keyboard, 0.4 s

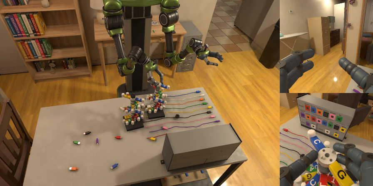R 135 786 860, 43 50 -75, -78 -22 -58, 27, tips 0 -23 145, 12 20 146, -12 23 147. L 547 738 1028, 72 2 -69, -69 14 -71, 44, tips 0 31 146, 12 -30 147, -12 -30 147. Base. Camera 1837, 2 72 70, 100 -2 0

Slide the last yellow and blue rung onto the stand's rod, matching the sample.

R> x15
